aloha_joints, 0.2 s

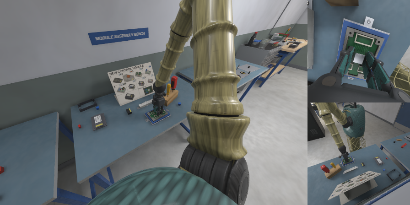R joints 149 27 -20 127 -38 -17 104, 510 -478 899, 0 1 -100, -98 17 0, 36. Torso joints 658. Base. Head -43 42. Camera 111 -58 1514, 54 -51 -67, -68 -73 0
[2.601, 0.479, -0.356, 2.213, -0.655, -0.305, 1.819, 0.32, 0.658, 0.000, 0.000, 0.000, -0.751, 0.734]

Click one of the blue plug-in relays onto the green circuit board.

[2.629, 0.475, -0.359, 2.220, -0.648, -0.325, 1.812, 0.32, 0.659, 0.000, 0.000, 0.000, -0.749, 0.734]
